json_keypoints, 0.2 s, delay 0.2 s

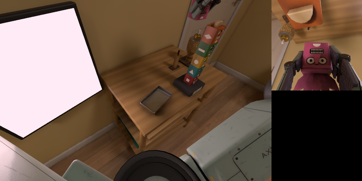R 816 23 365, 37 39 -84, -73 69 0, 53. Base. Camera 227 32 504, 60 27 -75, 42 -91 0
{"arm": {"points": [771.0, -24.6, 465.9, 842.6, -2.5, 365.3, 789.3, 47.9, 365.2]}, "base": [0.0, 0.0, 0.000]}

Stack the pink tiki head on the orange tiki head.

{"arm": {"points": [769.4, -66.2, 498.1, 830.9, -27.0, 397.5, 776.3, 6.2, 397.4]}}
